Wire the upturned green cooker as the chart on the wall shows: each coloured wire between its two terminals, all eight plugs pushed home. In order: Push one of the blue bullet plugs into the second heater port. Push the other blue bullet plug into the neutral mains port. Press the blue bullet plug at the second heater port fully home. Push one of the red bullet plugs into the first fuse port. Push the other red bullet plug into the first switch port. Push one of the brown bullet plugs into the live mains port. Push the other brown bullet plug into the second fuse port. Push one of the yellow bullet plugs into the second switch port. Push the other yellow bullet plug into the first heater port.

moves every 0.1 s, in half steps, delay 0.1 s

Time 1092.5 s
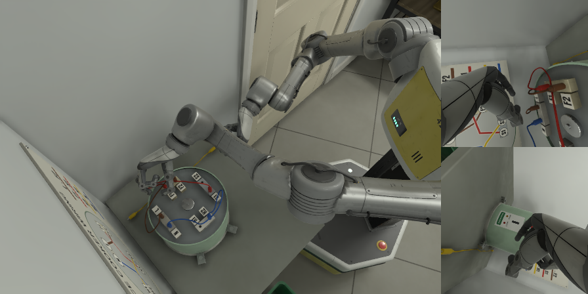C564 R498740371411542481520499402022t515524622i517578624m507547580r489543571e595732465 L452705323496565424599495490013t516470622i518429624m507453580r489457571e548654301

R527520527501514496500 L497450586518510492500
R527518527499514496500 L503468591519510490500e519492583
R524516528501514496500e548524485 L511486593519512490500e521498584
R525518526501516496500e546528485 L518506592520514490500
R527520527502516494500e545524487 L527528584522514491500
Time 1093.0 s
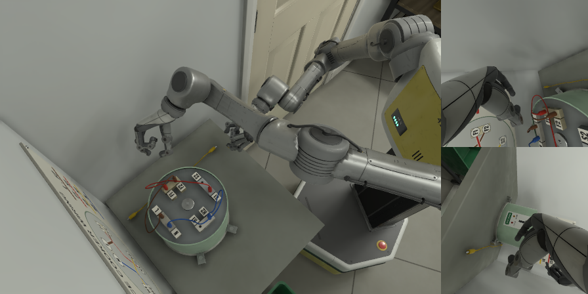C564 R504746379411546492508499400022t515524622i517578624m507547580r489543571e609739463 L453701346496576436597488479013t516470622i518429624m507453580r489457571e552652321

R525516526502514494500e546518485 L534542572525514490500
R525518524501514496500e548516485 L540558561526514488500
R525518526499514496500e548514485 L542568549526514486500
R527518527499514496500e546514485 L545574542528516487500
R525518526501514496500e541512485 L543576533530516487500
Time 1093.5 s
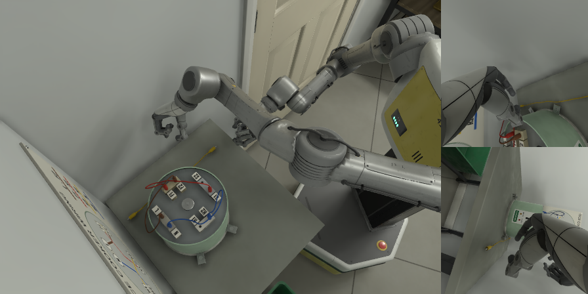C564 R510751387413550504495499400022t515524622i517578624m507547580r489543571e622743459 L463718364498590456591484462013t516470622i518429624m507453580r489457571e550656314

R520514522501512496500 L544578526529516485500
R515510516501510498500 L541576521529518485500
R513508511501508498500 L539574516529518485500
R509504505 L538572512529516485500
L537572509529516485500e503554463
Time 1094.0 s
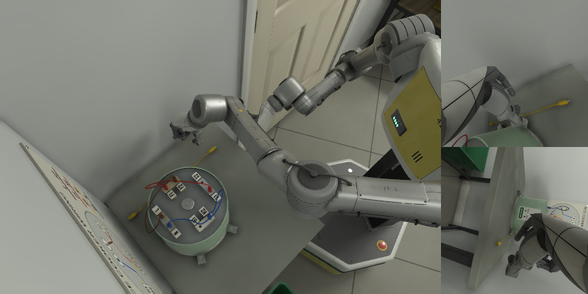C564 R514755392415552511487499401022t515524622i517578624m507547580r489543571e630745456 L474739372505598480581484444013t516470622i518429624m507453580r489457571e549669301

L533570508529516485500e506552470
L534570506529516485500
L528564504528514487500
L523554502526512488500
L519542500519510490500
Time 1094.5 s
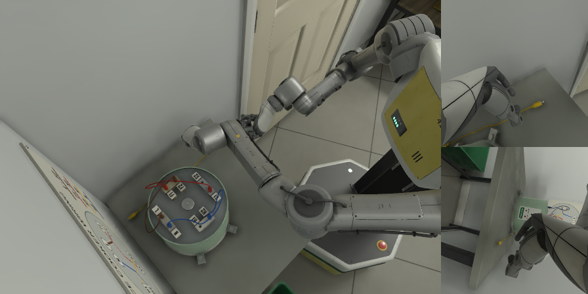C564 R514755392415552511487500401022t515524622i517578624m507547580r489543571e630745456 L482757375517598504570491430013t516470622i518429624m507453580r489457571e551684294

L515528501513508494500
L510514502
L506504500503502499500
hold
hold
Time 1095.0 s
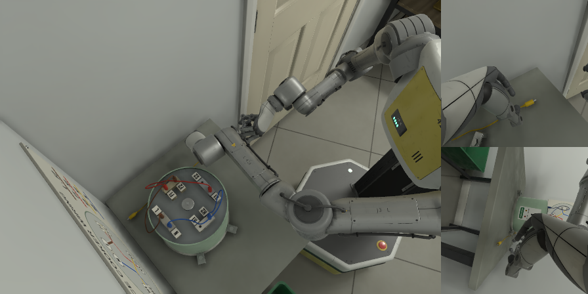C564 R514755392415552511487500401022t515524622i517578624m507547580r489543571e630745456 L484762376521597509567493426013t516470622i518429624m507453580r489457571e553688294

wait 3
L501496498
hold
hold
L509508503
L516522508
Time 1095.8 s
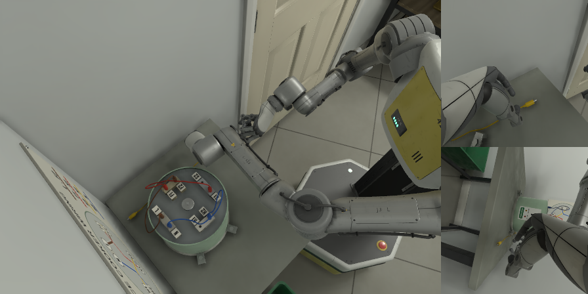C564 R514755392415552511487500401022t515524622i517578624m507547580r489543571e630745456 L484762376521597509567493426013t516470622i518429624m507453580r489457571e553689295

L521534514
L524540515500498500500
L521538512
L512530507
L506520500
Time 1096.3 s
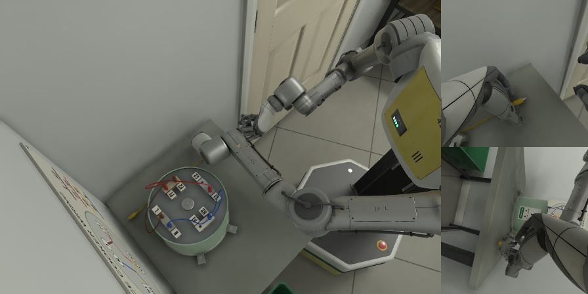C564 R514755392415552511487500401022t515524622i517578624m507547580r489543571e630745456 L488773380521597509568492427013t516470622i518429624m507453580r489457571e555695298

L504508499
L504502499
Li500499500
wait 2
Lt501496500i500503501
Lt501495500
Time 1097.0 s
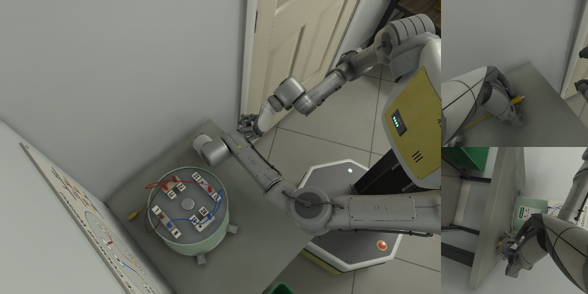C564 R514755392415552511487500401022t515524622i517578624m507547580r489543571e630745456 L488774380521597509568493427010t517468622i518431623m507453580r489457571e556696299

Lt501495500i500504501
Lt501495500i500504501
Lt501495500i501504501
Lt501495500i501504500
Lt501495500i501505500
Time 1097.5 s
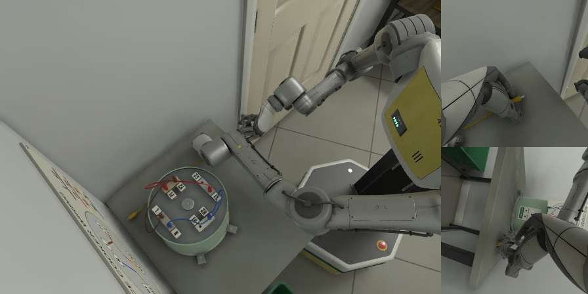C564 R514755392415552511487500401022t515524622i517578624m507547580r489543571e630745456 L488774380521597509568493427000t518461622i519436623m507453580r489457571e556696299

Lt500499500i499500500
Lt500497499i500503499m500500499r500500499
Lt501494497i501505497m500500497r500500497
Lt500492497i501507497m500500496
Lt501493497r500500497
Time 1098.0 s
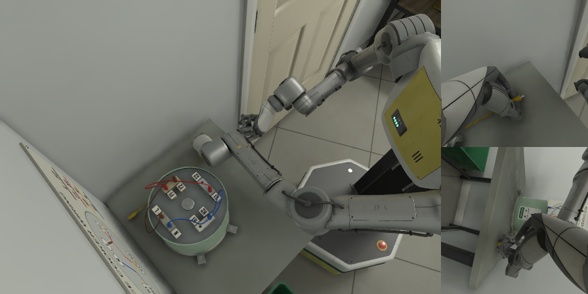C564 R514755392415552511487500401022t515524622i517578624m507547580r489543571e630745456 L488774380521597509568493427000t518460622i519437623m507453577r489457569e556696299

Lt501493498m500500497r500500497
Lt500493498m500500497r500500497
Lt500493498m500500497r500500497
Lt500493498m500500497r500499497
hold
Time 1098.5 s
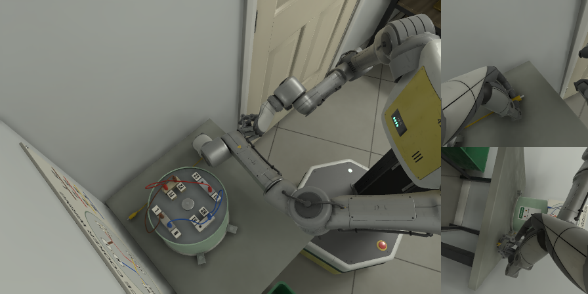C564 R514755392415552511487500401022t515524622i517578624m507547580r489543571e630745456 L488774380521597509568492427000t518460622i519437623m507453572r489456564e556696299

L503486499499500502500t500493498m500500497r500499497e494486498
L501464498496500505500
L498444495490498511500t500493497i501507497m500499497r500499498
L496430494481496518500
L492424493475496523500t500493497m500499499r500498499
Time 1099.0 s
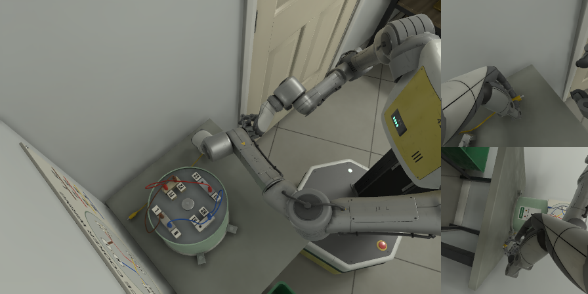C564 R514755392415552511487500401022t515524622i517578624m507547580r489543571e630745456 L487764379512599501570492429000t518460622i519437623m507452568r489455561e552688294

L486424491474496525500t500493497m500499499
L481426489474496525500t500493498
L479428486472496524500t500493498
L478428486472496524500t500493498e491442520
L476428485474496525500t500493497e492442523
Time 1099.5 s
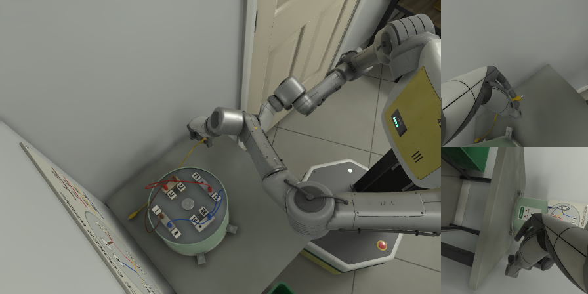C564 R514755392415552511487500401022t515524622i517578624m507547580r489543571e630745456 L480744375490597476575492434000t518460622i519437623m507451567r489453560e549673295

L476428485474496525500t500493497
L476428485472496526500t500493497
L478430486472496526500t500493497
L479430486474496525500t500493498
L481430487474496525500t500493498
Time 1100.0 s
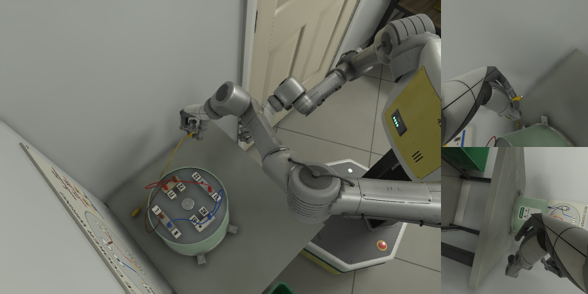C564 R514755392415552511487500401022t515524622i517578624m507547580r489543571e630745456 L472724370470583453579494439000t518460622i519437623m507451567r489453560e548660301

L485428488472496526500t500493498e506458536
L490432492474496525500t500493497e505460538
L495436496475496523500t500493497e508464537
R498492495 L499444497478496520500t499493497e507474532
R491484488 L503454499483498517500t499493497
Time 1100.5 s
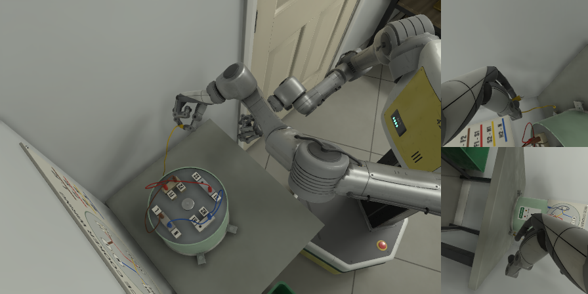C564 R514754392415552511487500401022t515524622i517578624m507547580r489543571e629745456 L469706368456561434582497443000t518460622i519437623m507451567r489453560e549649309

R483472481 L502464501486498514500t499493498
R475460474500502500500 L503474499488498509500t499493498
R472454471 L503478499491498507500t499493498
R471452468 L504478499493498508500t499493497
R471452468 L504476499t499493497
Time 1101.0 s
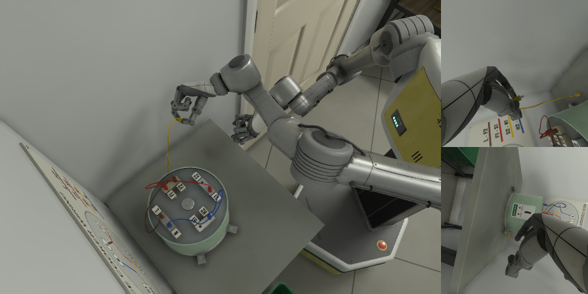C564 R507744385416552512486500401022t515524622i517578624m507547580r489543571e616747452 L469698368452550428583500444000t518460622i519437623m507451567r489453560e550646313

R471450468 L503476499497500501500t499493497
R470450470500502500500e434500470 L503476499t499493497
R470452470e435498468 L503476499t499493497
R471452468e432492471 L503472497t499493498
R471452468e432490471 L503464497t499493498i501508497
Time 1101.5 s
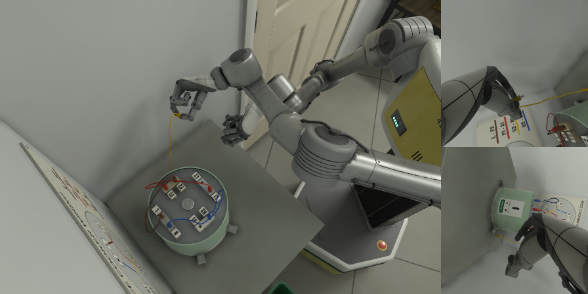C564 R498731377416552513485500401022t515524622i517578624m507547580r489543571e598746444 L469692368451549427583499444000t518460622i519437623m507451567r489453560e551643313

R470452470500502500500 L503446499t499493498
R470452470 L503422499t499493497e508458501
R471452468 L505404498t499493497e511446500
R471452468 L505394498t499493497e513446500
R471452468500500500500 L503392499t499493497e516450504
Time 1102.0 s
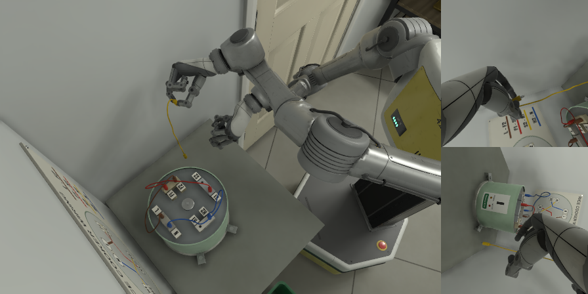C564 R489719369416553513484500401022t515524622i517578624m507547580r489543571e580742436 L469670368451549427583499444000t518460622i519438623m507451567r489453560e553630312

R470452470 L503392499t499492498e517454506
R474454472500502500500 L503398499t499492498e518456509
R477458475 L503410499t499492497e517464511
R482466479 L504426499t499492497e515472512
R486476484500500500500 L505446498t499492497
